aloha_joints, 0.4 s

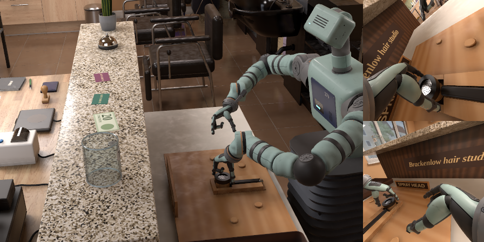R joints 14 76 -21 132 64 -28 86, 432 -180 909, 4 82 -57, 100 -5 0, 49, tips 12 -3 104, 13 81 106, 6 36 63. L joints 75 48 -72 107 76 -59 42, 496 30 839, -1 1 -100, -59 81 1, 49, tips 13 3 105, 13 -82 105, 5 -36 62. Torso joints 201. Camera 950 1541 1853, -18 -88 -45, -98 21 -3
[1.306, 0.838, -1.250, 1.863, 1.327, -1.029, 0.734, 0.61, 0.013, 0.003, 0.105, 0.013, -0.082, 0.105, 0.005, -0.036, 0.062, 0.248, 1.319, -0.372, 2.297, 1.113, -0.496, 1.509, 0.61, 0.012, -0.003, 0.104, 0.013, 0.081, 0.106, 0.006, 0.036, 0.063, 0.201]

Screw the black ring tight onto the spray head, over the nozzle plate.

[1.310, 0.691, -1.263, 1.946, 1.137, -1.688, 1.923, 0.62, 0.013, 0.003, 0.105, 0.012, -0.082, 0.105, 0.005, -0.036, 0.063, 0.248, 1.319, -0.372, 2.297, 1.113, -0.496, 1.509, 0.61, 0.012, -0.003, 0.104, 0.013, 0.081, 0.106, 0.006, 0.036, 0.063, 0.201]
